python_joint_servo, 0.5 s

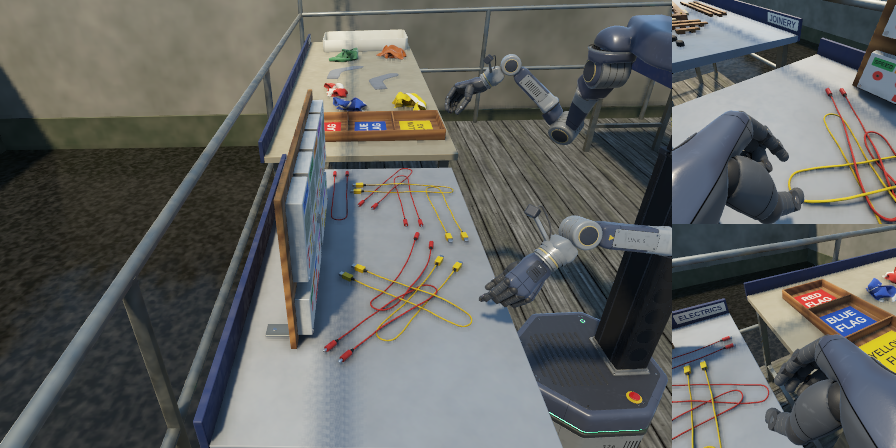R joints 89 38 -47 109 46 -79 42, 453 -462 250, 49 37 -79, 64 -77 4, 26, tips 15 26 124, 21 67 126, 4 67 125, -12 68 122, -28 70 109. L joints 84 29 -81 95 9 -47 79, 558 360 94, 58 -34 -74, -54 -84 -4, 20, tips 15 -22 125, 15 -71 125, 6 -44 74, -10 -40 66, -21 -39 60. Torso joints 614. Base. Camera 907 1191 809, -1 -85 -53, -100 3 -3
right.servo_j([1.558, 0.666, -0.816, 1.896, 0.798, -1.373, 0.729])
right.gripper.move(0.026)
right.move_thumb(0.015, 0.026, 0.124)
right.move_index(0.021, 0.067, 0.126)
right.move_middle(0.004, 0.067, 0.125)
right.move_ring(-0.012, 0.068, 0.122)
right.move_little(-0.028, 0.070, 0.109)
left.servo_j([1.460, 0.512, -1.421, 1.660, 0.154, -0.818, 1.382])
left.gripper.move(0.020)
left.move_thumb(0.015, -0.022, 0.125)
left.move_index(0.015, -0.071, 0.125)
left.move_middle(0.006, -0.044, 0.074)
left.move_ring(-0.010, -0.040, 0.066)
left.move_little(-0.021, -0.039, 0.060)
torso.move(0.614)
base.move(0.000, 0.000, 0.000)

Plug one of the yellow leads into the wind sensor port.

right.move_index(0.021, 0.066, 0.125)
right.move_middle(0.004, 0.068, 0.125)
right.move_little(-0.028, 0.071, 0.109)
left.servo_j([1.463, 0.510, -1.423, 1.661, 0.153, -0.818, 1.381])
left.move_thumb(0.014, -0.022, 0.124)
left.move_middle(0.006, -0.044, 0.075)
left.move_ring(-0.010, -0.040, 0.067)
base.move(0.085, -0.061, -0.030)
